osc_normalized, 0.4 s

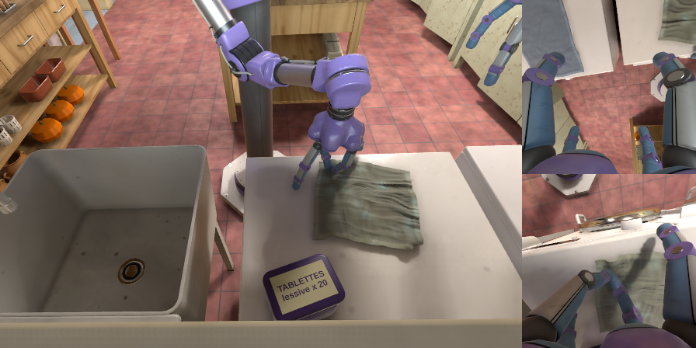R 635 -149 28, 0 0 -100, 100 3 0, 0, tips 0 -3 177, 116 0 177, 0 10 179, -116 0 177. L 789 221 289, 10 10 -99, 2 -99 -10, 195, tips 0 110 179, 110 0 179, 0 -110 179, -110 0 179. Camera 994 -575 643, -55 32 -77, 54 84 -4

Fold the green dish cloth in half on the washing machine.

[0.034, 0.001, 0.024, 0.000, 0.000, 0.000, 0.46, 0.000, -0.376, 0.112, 0.162, 0.000, -0.097, 0.000, 0.421, 0.182, -0.149, 0.000, -0.091, 0.000, 0.000, 0.000, 0.000, 0.000, 0.000, -1.00, 0.000, 0.000, 0.000, 0.000, 0.000, 0.000, 0.000, 0.000, 0.000, 0.000, 0.000, 0.000]
